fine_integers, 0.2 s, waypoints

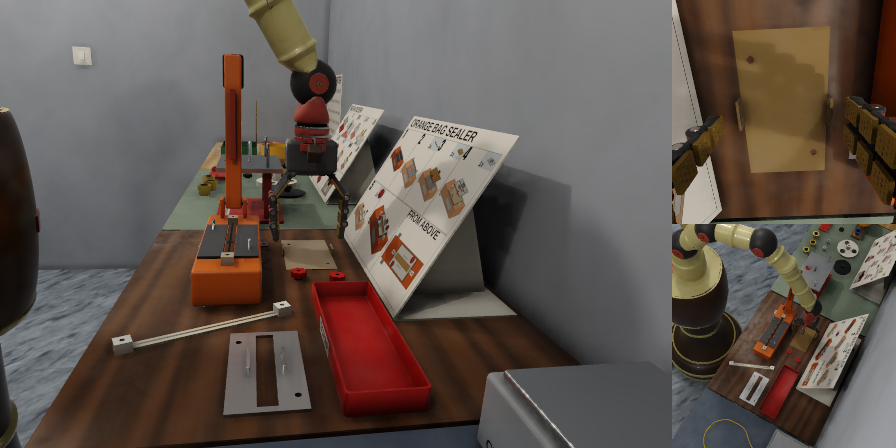R 644 -153 43, 0 0 -100, -93 36 0, 111. Base. Camera 242 -908 312, 50 82 -28, 86 -51 5
64400,-15302,4310,-17765,25904,9,11132,0,0,0

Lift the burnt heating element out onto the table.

63629,-15711,8547,-17805,25963,112,7129,-1,3,1
